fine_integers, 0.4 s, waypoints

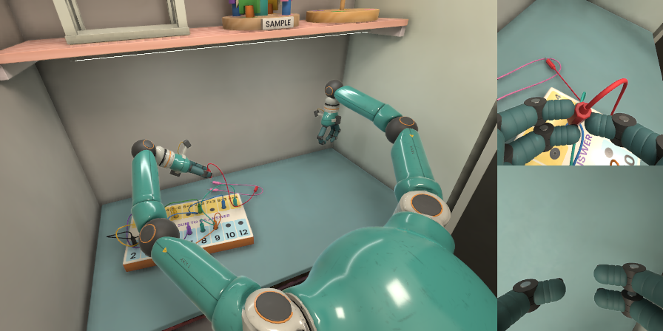R 601 -455 174, -1 1 -100, 13 -99 -1, 23, tips 0 -21 129, 12 19 131, -12 19 131. L 652 88 198, -17 -79 -59, -96 -1 28, 5, tips 0 12 129, 12 -12 131, -12 -7 130. Base. Camera -77 373 716, 72 -44 -54, -55 -84 -4
60133,-45450,17382,-31275,-2116,80,2271,0,-2059,12944,1151,1926,13071,-1152,1918,13101,65179,8830,19826,17132,-14777,5508,505,0,1249,12932,1152,-1250,13071,-1152,-682,12974,0,0,0

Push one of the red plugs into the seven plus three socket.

60143,-45491,17354,-31276,-2114,83,2262,0,-2123,12890,1151,1886,13075,-1151,1919,13104,64577,9842,13536,17219,-15730,5076,232,0,1058,12833,1152,-952,12893,-1151,-707,13011,1,-3,-1
